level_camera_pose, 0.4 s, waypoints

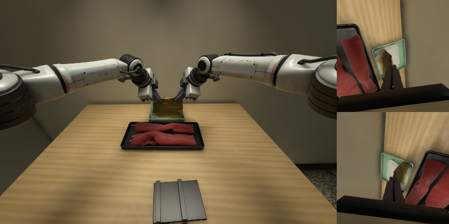R 47 317 580, -35 79 51, 1 55 -84, 3. L -50 321 577, 29 80 53, -1 -55 83, 3. Base. Head 0 34. Camera 453, 0 57 82, 100 0 0
R512579395465579551501555416003 L488580394529580553499445583003 B500500500 E500500

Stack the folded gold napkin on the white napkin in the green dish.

R512582397465577554501558418000 L488583396528578556499442581000 E500501
